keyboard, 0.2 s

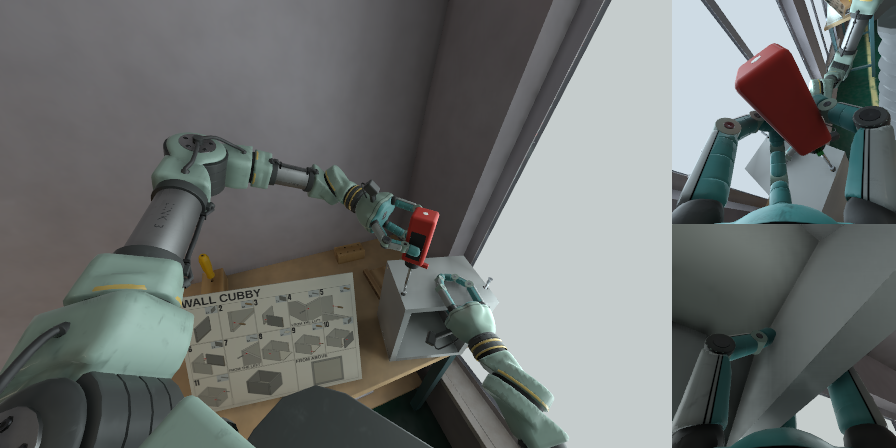R 269 447 370, -13 0 99, 0 -100 0, 7, tips 0 -18 145, 4 7 145, -5 7 143. L 169 284 336, 74 17 -65, -66 0 -75, 29, tips 0 39 146, 4 -13 140, -5 -13 140. Base. Head 28 36. Camera 1505, 0 59 81, 100 0 0

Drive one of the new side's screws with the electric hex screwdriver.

R> z43 L> s1 x1
